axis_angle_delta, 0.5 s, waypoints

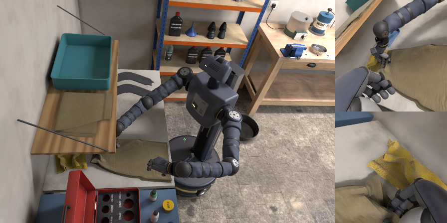R 772 -108 818, 3 0 -100, 94 -33 3, 3, tips 16 41 121, 20 58 124, 4 60 124, -13 58 122, -28 60 109. L 612 250 1003, 4 -14 -99, -26 95 -14, 50, tips 15 -15 124, 21 -79 125, 4 -79 125, -12 -80 122, -28 -81 109. Base. Camera 1112 750 2204, -47 -49 -73, -80 58 13

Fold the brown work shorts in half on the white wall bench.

right position: -0.4 0.0 -0.5; rotation: 0.03 0.99 -0.14 0.4; gripper: 0.6; thumb: 0.0 -0.5 0.2; index: 0.0 -0.1 0.0; middle: 0.0 0.0 0.1; ring: 0.1 -0.3 0.0; little: 0.1 -0.3 0.0
left position: 0.0 0.0 0.0; gripper: 5.0; thumb: 0.0 0.0 0.0; index: 0.0 0.0 0.0; middle: 0.0 0.0 0.0; ring: 0.0 0.0 0.0; little: 0.0 0.0 0.0
